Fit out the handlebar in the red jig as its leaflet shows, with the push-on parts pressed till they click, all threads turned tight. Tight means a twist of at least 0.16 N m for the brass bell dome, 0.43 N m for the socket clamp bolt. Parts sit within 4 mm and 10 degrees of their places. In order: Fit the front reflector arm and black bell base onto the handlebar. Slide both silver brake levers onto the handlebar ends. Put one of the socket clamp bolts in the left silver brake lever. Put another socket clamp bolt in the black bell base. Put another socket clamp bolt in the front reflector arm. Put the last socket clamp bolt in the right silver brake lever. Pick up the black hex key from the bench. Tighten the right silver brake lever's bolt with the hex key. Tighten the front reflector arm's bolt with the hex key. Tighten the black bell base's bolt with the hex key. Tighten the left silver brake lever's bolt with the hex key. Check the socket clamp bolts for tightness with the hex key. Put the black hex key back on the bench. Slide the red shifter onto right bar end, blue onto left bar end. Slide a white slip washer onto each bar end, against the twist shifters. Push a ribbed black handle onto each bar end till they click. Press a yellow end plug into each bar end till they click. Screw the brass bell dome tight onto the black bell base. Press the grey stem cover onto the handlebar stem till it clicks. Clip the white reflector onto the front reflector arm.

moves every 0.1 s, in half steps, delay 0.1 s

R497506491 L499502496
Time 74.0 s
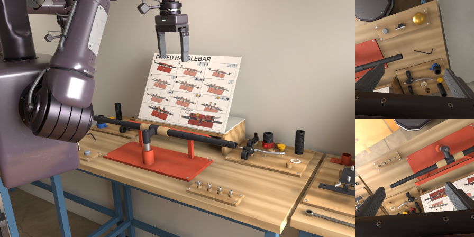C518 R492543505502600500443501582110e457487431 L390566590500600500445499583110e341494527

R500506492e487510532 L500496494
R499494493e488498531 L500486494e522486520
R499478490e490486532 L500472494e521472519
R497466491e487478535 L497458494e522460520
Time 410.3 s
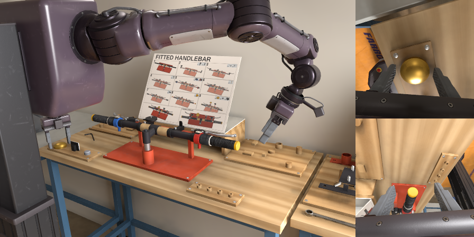C518 R557602484453586517467500406070e531511427 L365639577500600500581500558068e307526551

L497502497
L497502497500500500460
L496502499500500500460
L496502499500500500460
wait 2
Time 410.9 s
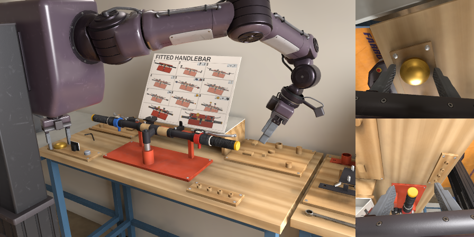C518 R557602484453586517467500406070e531511427 L365639577500600500581500558056e307526551

L497502497500500500460
L497502497500500500490
L499502499500500500490
L499502499500500500490
hold
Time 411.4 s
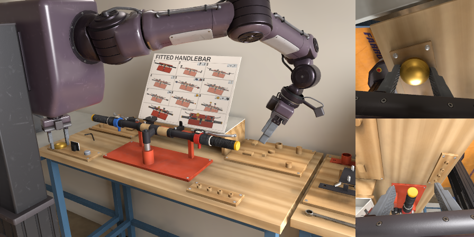C518 R557602484453586517467500406070e531511427 L366639577500600500581500558052e307526551

L496502499
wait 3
L497490497
L497476497
L501454496501498499500
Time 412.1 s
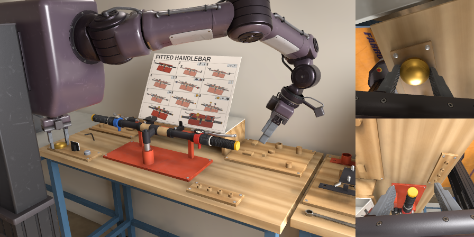C518 R557602484453586517467500406070e531511427 L365638577500600500581500559052e306525550

L509438492500492500500
L533436482500476500500
L556442471500462500500
L577444461499450501500
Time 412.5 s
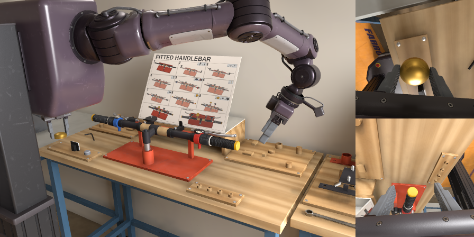C518 R557602484453586517467500406070e531511427 L371624574501600500573499569052e305523549

L587442457499442501500e574534573
L588442456500442500500e585528576
L588444459500442500500e598510580
L588458467500446500500e616494582
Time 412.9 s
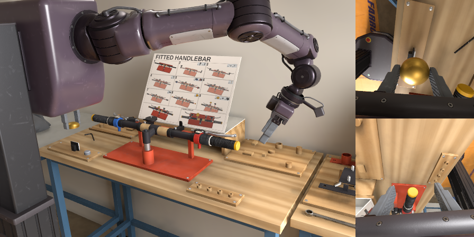C518 R557602484453586517467500406070e531511427 L390611565500600500539500592052e318526562

L591470481500450500500e624480575
L603480491499450499500e635466567
Re506502550 L615484497499448499500e648452554
L617484500500448500500e649442539
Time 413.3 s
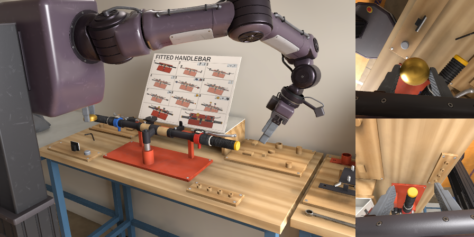C518 R557602484453586517467500406070e531511427 L409605562500600500506500600052e336521572

L617484497500448500500e653438519
L617484497500448500500e648436500
L616484499500448497500e642448485
L609486500500450497500e623482480
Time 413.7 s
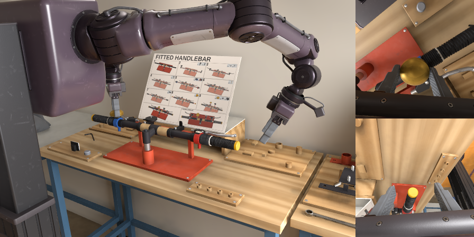C518 R558603484453586517467500406070e531511427 L439601562499600500462500592052e373504575

L602488498500454497500
L586492497501460499500
L571496498500466500500
L545514498500470500500
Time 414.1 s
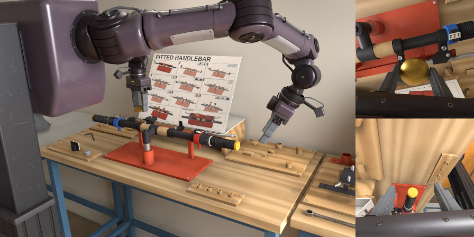C518 R557602484453586517467500406070e531511427 L461599562499600500434499575052e391505571

L521532496501474499500
L503532497501482499500
L496522499499490499500
hold
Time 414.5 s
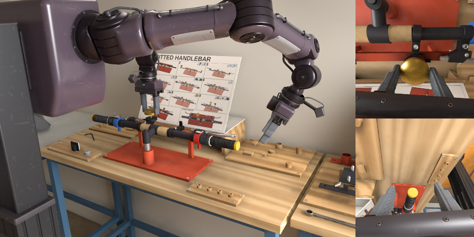C518 R557602484453586517467500406070e531511427 L466604562500600500422499562052e394510570

L494504497500498500500
hold
hold
L496508496
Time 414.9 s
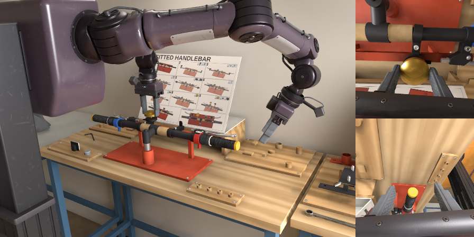C518 R557602484453586517467500406070e531511427 L466605562500600500421500561052e394510570

L496514496
L494516497
L494514497
L494512497
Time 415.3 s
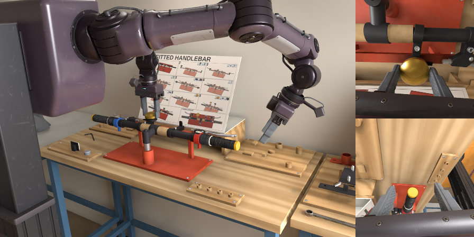C518 R557602484453586517467500406070e531511427 L466607562500600500421500561052e395512570

L494508497500508500500
L496508496500548500500e530496485
L499506499500590500500e533484482
L499506499500610500500
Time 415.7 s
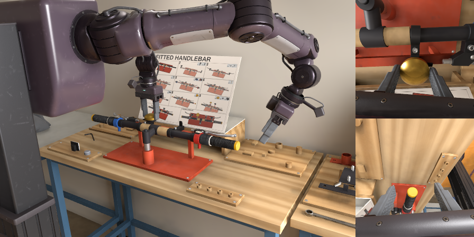C518 R557602484453586517467500406070e531511427 L466608562500600500431500573052e396510570

L499506499500614500500e531482481
L499506499500614500500
L499506499500614500500e530480479
L497506497499614499500
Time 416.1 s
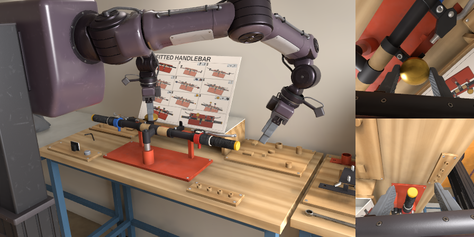C518 R557602484453586517467500406070e531511427 L466608562499600500519500598052e398502566

L497506497499614499500e533484476
L497506497500616500500e529492481
L497506497501614499500e524506488
L494506497500614500500e520518495
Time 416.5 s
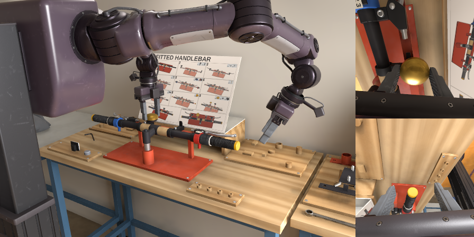C518 R557602484453586517467500406070e531511427 L466608562499600500587501550052e400496564

L494506497500614500500e517520497
L494506497499614499500e517520497
L494506497499614499500e520518495
L494506497501614499500e520518495
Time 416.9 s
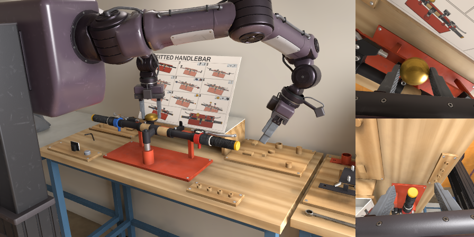C518 R557602484453586517467500406070e531511427 L466608562500600500594500467052e400496564

L494506497501614499500e518520496
L493506498500614500500e518522496
L493506498500614500500e520518495
L493506498500614500500e521516493
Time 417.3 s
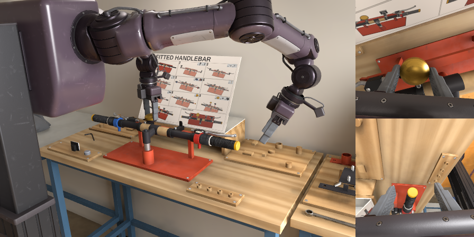C518 R557602484453586517467500406070e531511427 L467608562500600500536500407052e400496564

L492506500501614501500e523522495
L492506500501614501500e520524497
L493506498500614500500e523522495
L494506500500614500500e523516492
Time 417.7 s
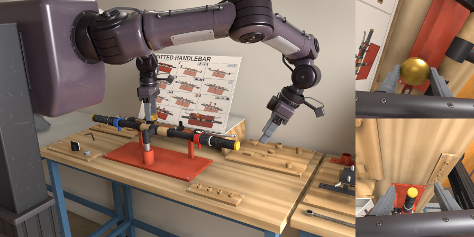C518 R557602484453586517467500406070e531511427 L466608562500600500453500412052e400496564

L494506500500614500500e523518492
L494506500501612499500
L496506501501606499500
L496506501503566500500
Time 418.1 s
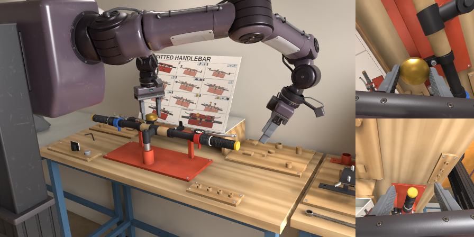C518 R557602484453586517467500406070e531511427 L466608562500600499403500477052e401493562

L496506501503524500500
hold
hold
L494500500
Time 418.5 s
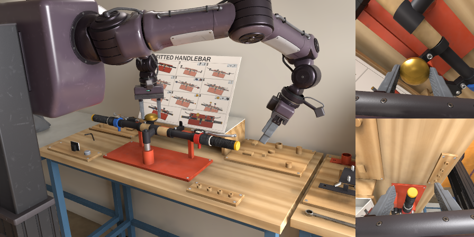C518 R557602484453586517467500406070e531511427 L466608562500600500400500496052e402492561

L494500500500500500500
hold
hold
L494500497
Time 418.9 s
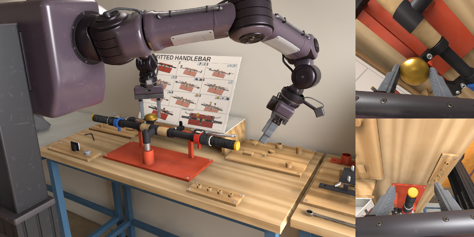C518 R557602484453586517467500406070e531511427 L466608562500600500400500497052e402492561

hold
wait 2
L494500497500500500510
hold
hold
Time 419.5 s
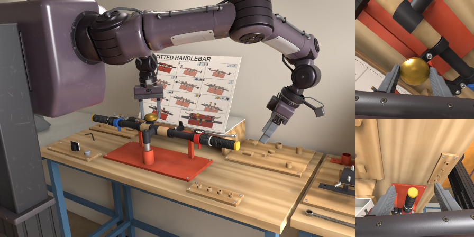C518 R557602484453586517467500406070e531511427 L466608562500600500400500497052e401492561

hold
hold
L496504499500470500500
L497506500500424500500
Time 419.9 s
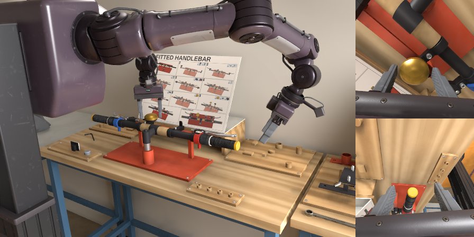C518 R557602484453586517467500406070e531511427 L466608562500600500400500494062e401492561

L496506501500398500500
L494504497500390500500
L494502497500390500500
L494502497500390500500
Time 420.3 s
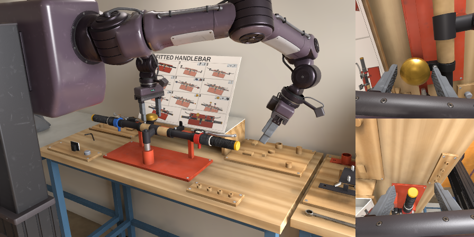C518 R557602484453586517467500406070e531511427 L466608562500600500440500420062e398501566

L494502497500390500500
L494502497500390500500
L494502497501390501500
L494502497501390501500
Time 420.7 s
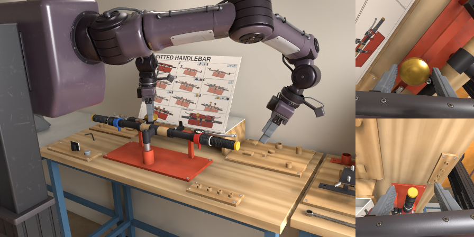C518 R557602484453586517467500406070e531511427 L466608562500600500509500400062e396506569

L494502497500390500500e513534499
L494502497500390500500e518516493
L494502497500390500500e520510492
R493498493 L496500496500388500500e520508492
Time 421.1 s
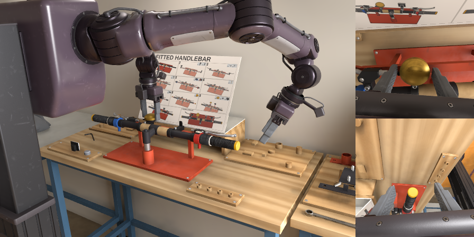C518 R557602484453586517467500406070e531511427 L466608562500600500586500449062e395511570

L496500496500388500500e521504490
L496502499500390500500e526512489
L496502499500390500500e526510489
L494502497500390500500e520510492
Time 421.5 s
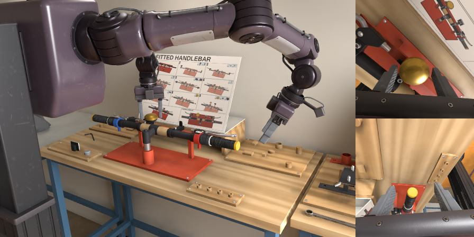C518 R557602484453586517467500406070e531511427 L466608562500600500595500531062e395511570

L494500497500390500500e520512492
L494502497500390500500e518516493
L494502497500390500500e526510489
L494502497500390500460e526510489
